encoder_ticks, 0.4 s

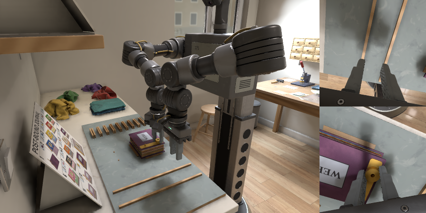R joints 92 -11 -107 91 -72 2 158, 425 65 898, 0 0 -100, -56 83 0, 24. L joints 104 38 -115 119 -71 2 -11, 456 265 952, 0 0 -100, 0 -100 0, 29. Torso joints 764. Base. Camera 789 785 1371, -43 -83 -36, -88 47 -1
3096,1923,829,3085,1224,2065,3845,24,3234,2484,739,3404,1245,2072,1921,29,764,0,0,2048

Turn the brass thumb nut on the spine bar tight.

3095,1922,829,3086,1223,2065,3846,39,3235,2484,739,3405,1245,2072,1921,29,764,0,0,2048
